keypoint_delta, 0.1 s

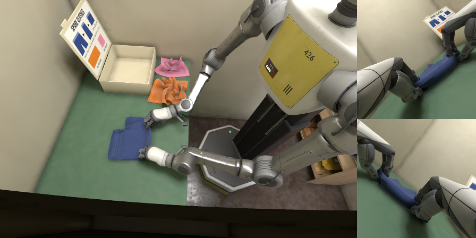R -133 852 440, -61 77 -19, -73 -64 -23, 3, tips 17 40 134, 22 60 137, 5 59 138, -11 54 132. L -142 852 290, -62 76 19, 73 65 -22, 2, tips 17 -38 134, 25 -56 136, 7 -56 137, -11 -52 132. Base. Camera 1654, 3 87 50, 100 -3 0

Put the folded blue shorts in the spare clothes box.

R498502502497496500504502502t503531485i499478490m500485492r500498499 L499501499498498500504504498t504469486i496519490m498515492r500501500 B500500500
